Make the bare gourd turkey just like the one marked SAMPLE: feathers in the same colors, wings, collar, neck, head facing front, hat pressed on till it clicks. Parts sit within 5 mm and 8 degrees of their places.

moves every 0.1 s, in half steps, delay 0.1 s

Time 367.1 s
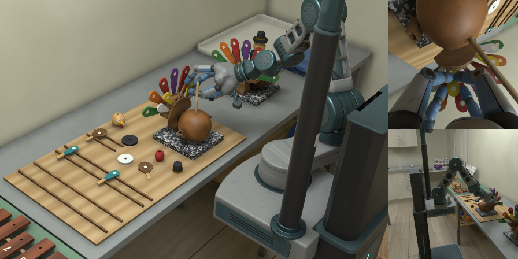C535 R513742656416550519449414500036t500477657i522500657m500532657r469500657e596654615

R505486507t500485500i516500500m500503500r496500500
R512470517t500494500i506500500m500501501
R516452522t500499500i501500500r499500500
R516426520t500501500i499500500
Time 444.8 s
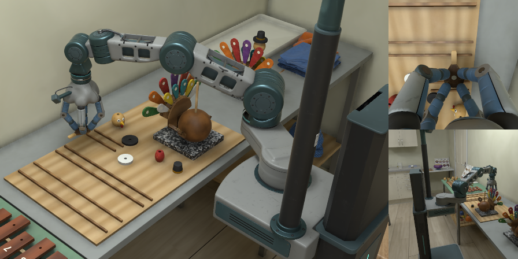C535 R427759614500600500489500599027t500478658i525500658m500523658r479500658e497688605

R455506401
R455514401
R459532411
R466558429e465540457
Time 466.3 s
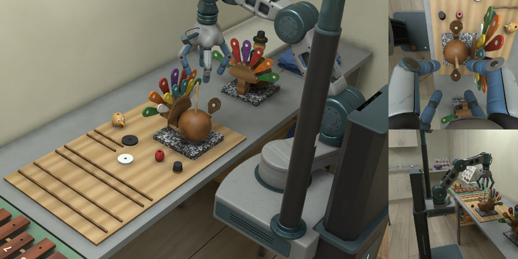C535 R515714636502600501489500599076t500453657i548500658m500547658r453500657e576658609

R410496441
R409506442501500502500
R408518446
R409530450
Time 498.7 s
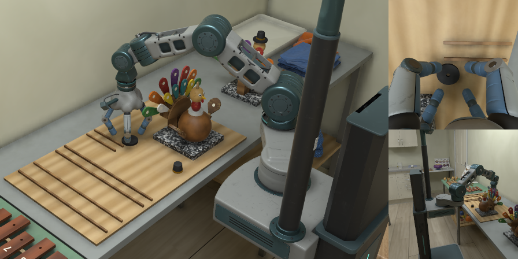C535 R462775636501600499487502599063t500458657i542500657m500540657r459500657e523677618

R505516496t500504500i496500500m500495500r505500500
Rt500504500i496500500m500496500r505500500
R502502499t500504500i496500500m500496500r505500500
Rt500504500i496500500m500496500r505500500
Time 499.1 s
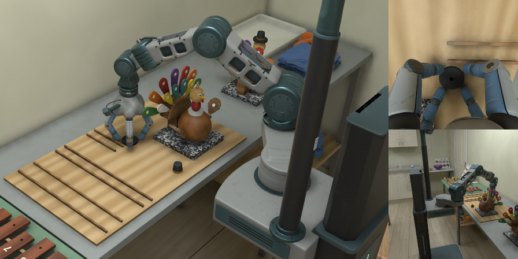C535 R463777635501600499487502599053t500463657i538500657m500535657r465500657e523678618

Rt500504500i496500500m500496500r505500500
Rt500504500i496500500m500496500r505500500
Rt500504500i496500500m500496500r505500500
Rt500499500i496500500m500496500r499500500
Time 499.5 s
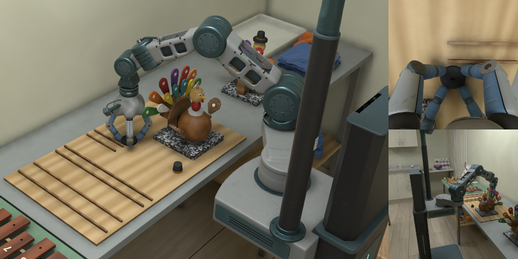C535 R463777635501600498487502599043t500468657i533500657m500530657r470500658e523677618

Ri501500500m500496500
Rm500496500
Rt500502500i497500499m500497499r505500499
Rt500506499i491500498m500493497r510500497
hold
Ri493500498
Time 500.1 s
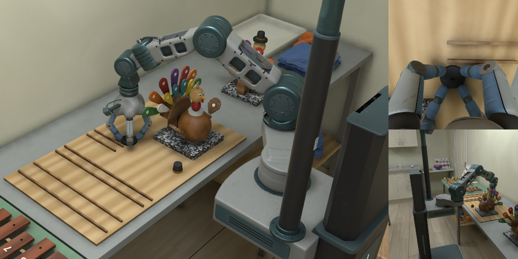C535 R463777635501600499487502599037t500470657i529500656m500525656r474500656e523677618

Rt500504499i494500498m500495498r506500498
Ri493500497m500494498r508500497
Rt500505498i492500497m500493497r509500497
Ri491500497m500492497r510500496
Rt500506497i489500496m500491496r511500495
Rt500507498i488500496m500490496r513500495
Rt500508497i487500495m500488495r514500494
R500498500i486500494m500487494r515500493
R500478500t500509496i485500494r516500493
R498450501
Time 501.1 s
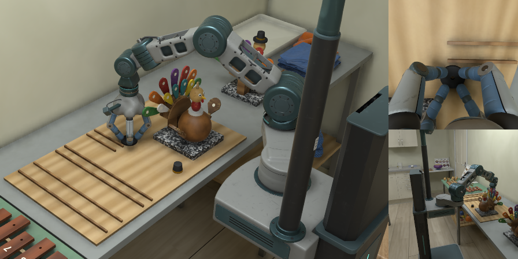C535 R463776635501600498487502599032t500472656i528500656m500523656r475500656e524677618

R494420502
R491402503
R492394503e515470495
R498392505e518474496
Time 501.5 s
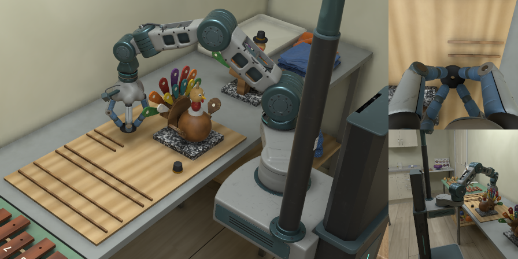C535 R462759635501600499487502599032t500472656i528500656m500523656r475500656e527669617

R509392507e520470497
R519394506e526470497
R534398505
R546402504
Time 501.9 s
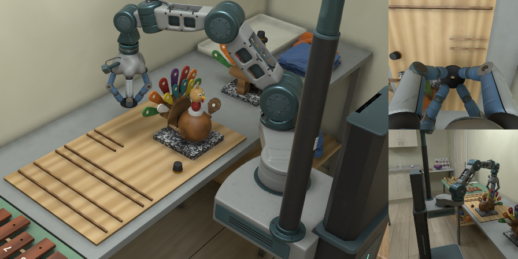C535 R464736636501600499487501599032t500472656i528500656m500523656r475500656e534663616

R560408506
R568416505
R578424503
R584432503
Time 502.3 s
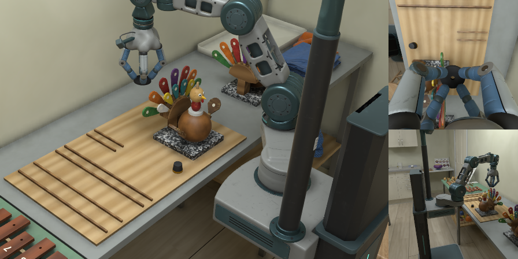C535 R477717638500600499487501599032t500472656i528500656m500523656r475500656e547655614

R592444502
R599454502e573462461
R604472498e576472457
R600490495e578486463
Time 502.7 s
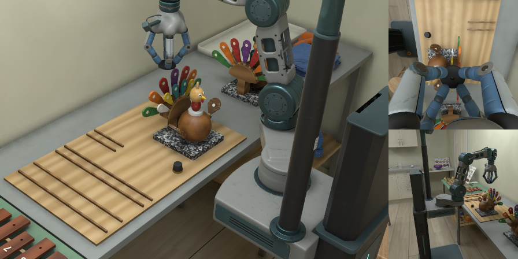C535 R497705638500600499487501599032t500472656i528500656m500523656r475500656e563647607

R577510500e568498484
R549528501e549500495
R532536499e533500497
R530532500
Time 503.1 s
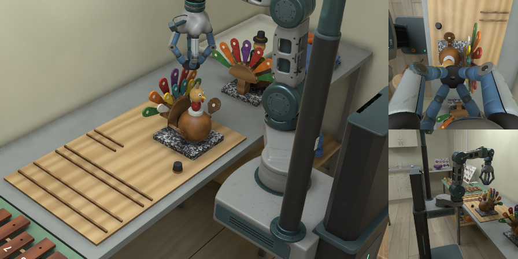C535 R511708638501600498487502599032t500472656i528500656m500523656r475500656e575646605

R525534499
R515540501
R504538501
hold
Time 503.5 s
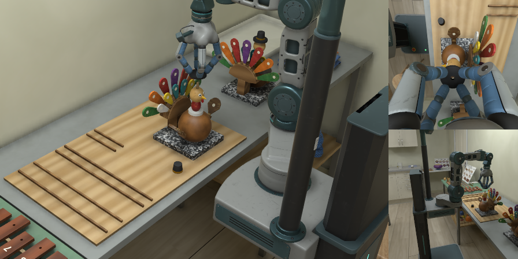C535 R516716638501600498487502599032t500472656i528500656m500523656r475500656e578646604

R500504500
hold
hold
R500504500502500499500
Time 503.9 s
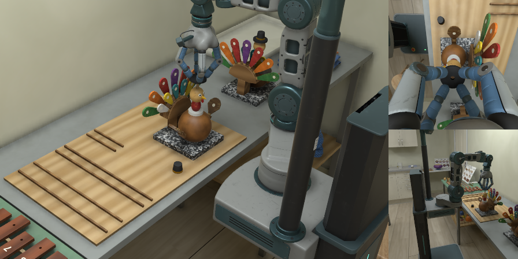C535 R516718638501600498487502599032t500472656i528500656m500523656r475500656e578646604

R500506500
R500508500
R500508500
R500508500
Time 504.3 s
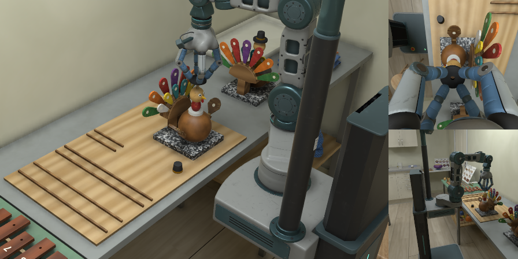C535 R516719638501600499487501599032t500472656i528500656m500523656r475500656e578646604

R500510500
R500514500
R500518500
R500518500
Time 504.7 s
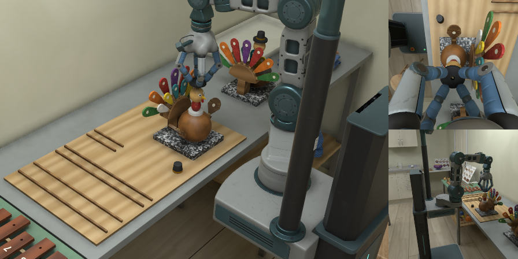C535 R516722638502600499487501599032t500472656i528500656m500523656r475500656e577646604

R500516500501500502500
R500514500
R500512500
hold
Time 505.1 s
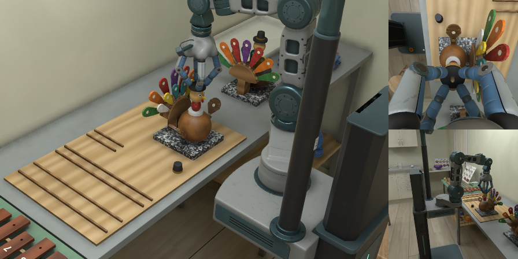C535 R516725638501600500487501599032t500472656i528500656m500523656r475500656e577646604

hold
hold
R500500500500502500500t500507497i487500495m500489495r513500494
R500498500t500499499i497500498m500500499r502500498
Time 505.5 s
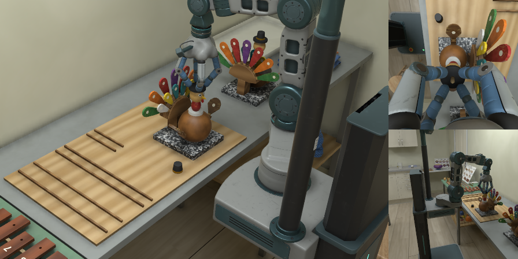C535 R516726638501600500488501599032t500472656i528500656m500523656r475500656e577646604

R500492500t500491501i509500501m500513502r489500501
R500484500t500488501i513500501m500518502r484500501
R500468500500498500500t500489502i515500502m500517502r483500502
R498456494i509500501r491500501
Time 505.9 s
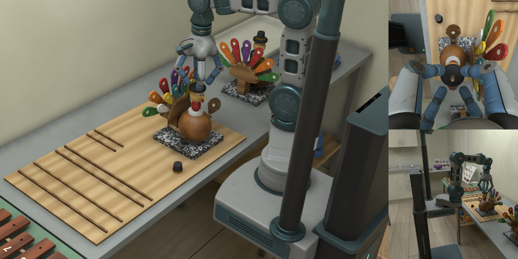C535 R516722638501600500488501599057t500461657i538500657m500537657r462500657e578646604

R482468468500496500500i503500500m500504500
R466492442500492500500
R455518425499482498500
R455534418500472500500
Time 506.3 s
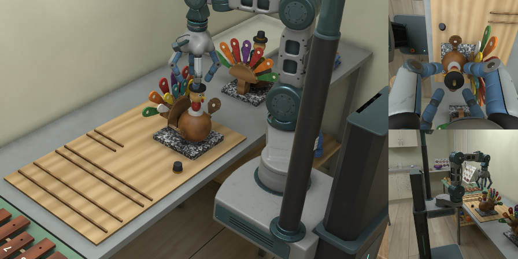C535 R511718630501600500483500599063t500459658i541500657m500541658r459500657e578646603

R459544417500466500500
R462546418500462500500
R464550418498458501500
R471554419499460503500
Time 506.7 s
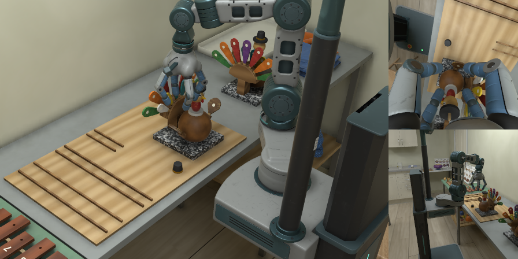C535 R501729610501600500455500589063t500459658i541500657m500541657r459500657e570646602

R485564429499470503500
R500574441500482500500
R514586467500490500500
R523594494
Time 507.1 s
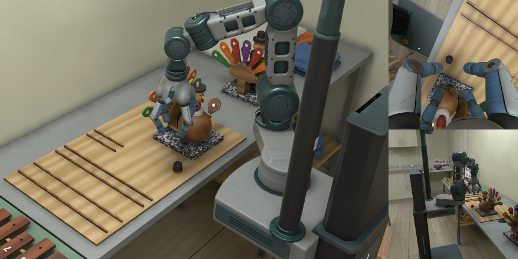C535 R501745598501600501441500581063t500459658i541500657m500541657r459500657e564647601

R522598507
R514596508e456514501
R506578504e458516502
R503554503e468512501
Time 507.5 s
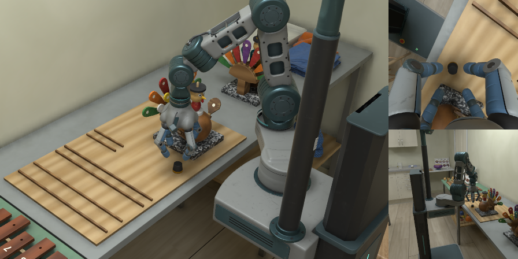C535 R504764599501600501441500580063t500459658i541500657m500541657r459500657e555649601

R501526502e484506502
R501508502e501504497
Re504502501
hold
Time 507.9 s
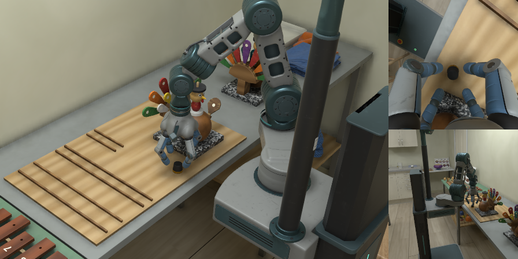C535 R504768599501600501441500581063t500459658i541500657m500541657r459500657e553650601

hold
hold
R499516498498500501500t500505500i496500500m500495500r505500500
R499532498
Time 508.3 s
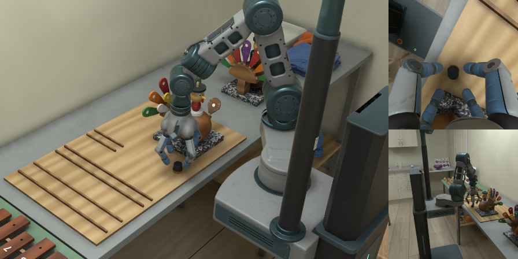C535 R504769599500600500441500581062t500460658i540500657m500540657r460500658e552651601

R499536498t500506500i496500500m500495500r505500500
R500530500t500506500i496500500m500495500r505500500
R500524500499500503500t500506500i496500500m500495500r505500500
R500516500t500506500i496500500m500495500r505500500
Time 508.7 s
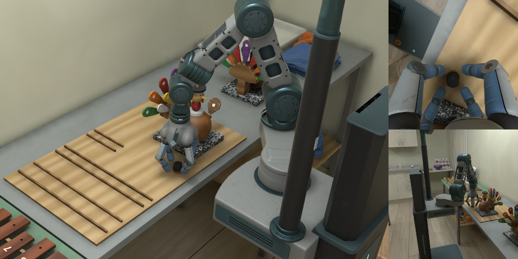C535 R504776599500600500441500580047t500468658i535500657m500534657r466500657e547653601

R500508500t500506500i496500500m500495500r505500500
Rt500506500i496500500m500495500r505500500
R500500500t500506500i496500500m500495500r505500500
Rt500506500i496500500m500495500r505500500
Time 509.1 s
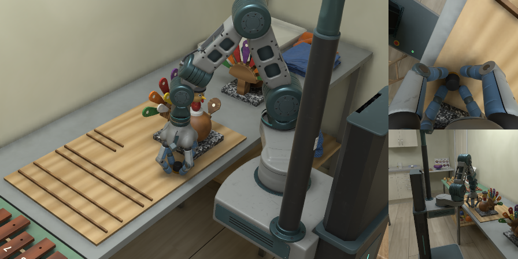C535 R504777599499600499441500580036t500474658i531500657m500529657r471500657e546653601

Rt500506500i496500500m500495500r505500500
Rt500506500i496500501m500495500r505500500
Rt500506500i501500501m500495500r505500500
Rt500500499i502500500m500500499r505500500
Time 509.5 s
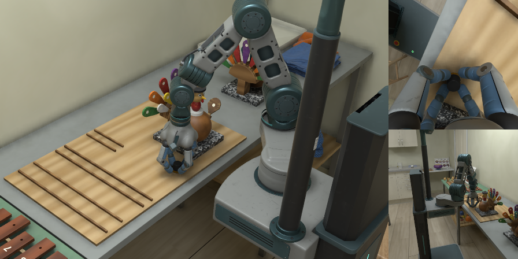C535 R504777599499600499441500580025t500481658i527500658m500525658r476500658e546653601

Rt500504498i496500498m500494498r505500498
Rt500509495i487500495m500487494r511500494
Rt500510496i486500495m500485494r511500494
Rr509500495
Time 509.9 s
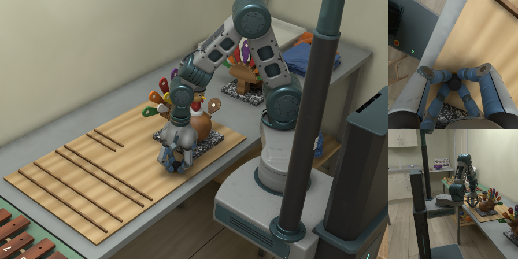C535 R504777599499600499441500580023t500482657i522500656m500524657r480500656e546653601

Ri493500497m500485493
hold
Rt500508496i492500497
R500488500
